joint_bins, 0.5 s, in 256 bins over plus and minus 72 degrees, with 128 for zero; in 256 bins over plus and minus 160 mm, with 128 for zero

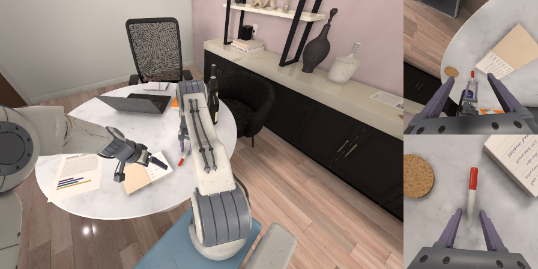R joints 35 70 73 6 44 27, 693 -456 14, -6 14 -99, 92 38 0, 42. L joints -43 41 100 41 27 -54, 617 -223 186, 1 -42 -91, 88 43 -19, 80. Torso joints 736. Camera 216 -61 731, 49 -53 -69, -74 -67 0

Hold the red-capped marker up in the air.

128 128 128 128 128 128 0 128 128 128 128 128 128 255 128
